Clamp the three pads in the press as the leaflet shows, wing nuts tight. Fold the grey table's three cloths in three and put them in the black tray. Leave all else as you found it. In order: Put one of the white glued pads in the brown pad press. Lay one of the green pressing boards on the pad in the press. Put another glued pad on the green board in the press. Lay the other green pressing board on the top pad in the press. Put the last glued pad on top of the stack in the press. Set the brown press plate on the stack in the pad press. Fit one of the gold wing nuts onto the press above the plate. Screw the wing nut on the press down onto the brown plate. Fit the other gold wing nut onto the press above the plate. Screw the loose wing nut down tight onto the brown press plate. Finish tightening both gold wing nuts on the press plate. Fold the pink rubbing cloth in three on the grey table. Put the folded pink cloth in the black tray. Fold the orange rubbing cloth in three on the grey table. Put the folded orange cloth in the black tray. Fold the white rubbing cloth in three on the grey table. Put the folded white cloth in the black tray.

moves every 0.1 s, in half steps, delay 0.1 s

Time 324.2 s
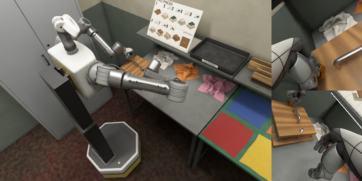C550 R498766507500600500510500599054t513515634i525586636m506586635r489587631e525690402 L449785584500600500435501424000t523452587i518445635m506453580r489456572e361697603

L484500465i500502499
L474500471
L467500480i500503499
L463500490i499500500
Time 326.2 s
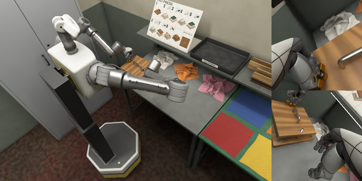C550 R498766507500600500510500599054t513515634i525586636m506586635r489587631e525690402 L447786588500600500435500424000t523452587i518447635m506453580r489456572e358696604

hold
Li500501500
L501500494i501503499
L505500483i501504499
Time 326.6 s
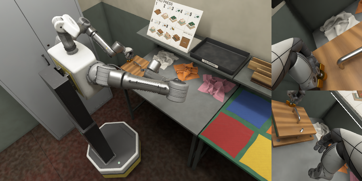C550 R498766507500600500510500599054t513515634i525586636m506586635r489587631e525690402 L448786587500600500435500424000t523452587i518445636m506453580r489456572e358697604

L507498473
L503498468i500504499
L497498469i500504499
L489498470i500505499
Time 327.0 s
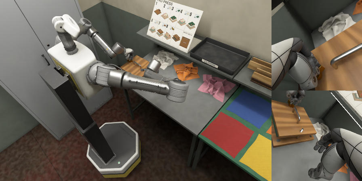C550 R498766507500600500510500599054t513515634i525586636m506586635r489587631e525690402 L449786582500600500435501424000t523452587i518446635m506453580r489456572e361699603

L488498476e504502499
L490500486i501505498e506500499
Li500502499
Li500501500
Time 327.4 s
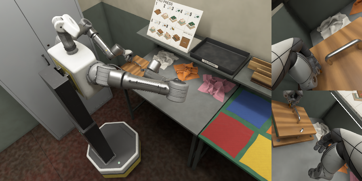C550 R498766507500600500510500599054t513515634i525586636m506586635r489587631e525690402 L447786579500600500435501424000t523452587i519448634m506453580r489456572e361699603

hold
L492498497i500502500
L483498491i501504498
L473498489i501505498
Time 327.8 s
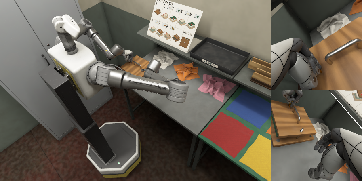C550 R498766507500600500510500599054t513515634i525586636m506586635r489587631e525690402 L446786578500600500435500424000t523452587i518447635m506453580r489456572e360699603

L468498495i501504499
L467500501i500501500
L468500509i500503499
L476500510
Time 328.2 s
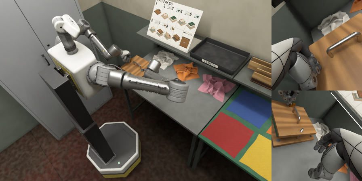C550 R498766507500600500510500599054t513515634i525586636m506586635r489587631e525690402 L440786578500600500435501424000t523452587i519450634m506453580r489456572e355699603

Li500502499
hold
L498498500
Li499500500
L495498505i500499500
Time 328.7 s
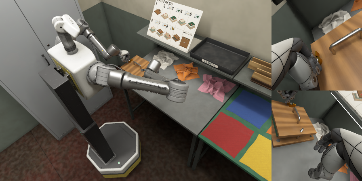C550 R498766507500600500510500599054t513515634i525586636m506586635r489587631e525690402 L439786579500600500435500424000t523452587i519453633m506453580r489456572e353699603

L489498514e493488503
L488498524i499498501e489484504
L491498529
L499498530
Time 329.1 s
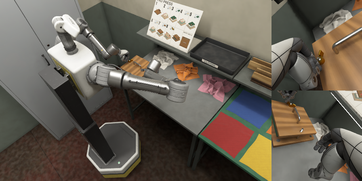C550 R498766507500600500510500599054t513515634i525586636m506586635r489587631e525690402 L437786582500600500435500424000t523452587i519452633m506453580r489456572e351696604

L508498528i499497501
L511498520i499496501
hold
L500498502
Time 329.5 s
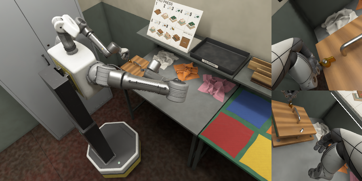C550 R498766507500600500510500599054t513515634i525586636m506586635r489587631e525690402 L439786587500600500435500424000t522453587i519452633m506453580r489456572e351695604

L498498500
Li499496501
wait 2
L500500498i499495501
hold
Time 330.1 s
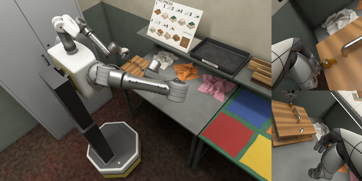C550 R498766507500600500510500599054t513515634i525586636m506586635r489587631e525690402 L439786588500600500435500424000t522453587i519451633m506453580r489456572e351695604

hold
Li499494502
hold
Li499494502
